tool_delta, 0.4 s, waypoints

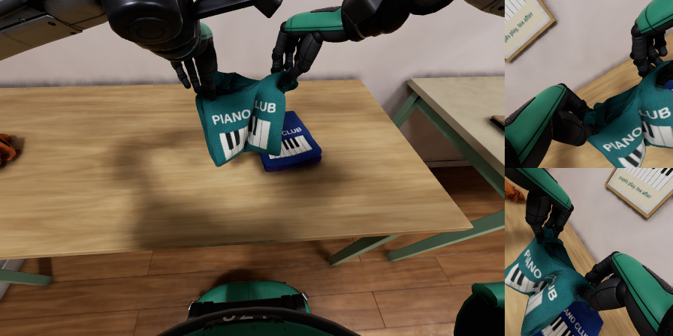R 63 191 360, -24 96 13, -66 -26 70, 3, tips 23 40 124, 21 60 127, 5 55 124, -13 51 122, -28 52 109. L -74 193 329, 5 98 21, 14 20 -97, 4, tips 13 -34 125, 22 -52 126, 2 -53 127, -13 -50 123, -28 -49 109. Base. Camera 466, 1 81 59, 100 -1 0

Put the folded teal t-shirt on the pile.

R499500500500500500497t499541474i498469485m500491495r500500499l500500500 L500500500500500500496t510452473i496528486m503516491r501502499l500500500 B494401540
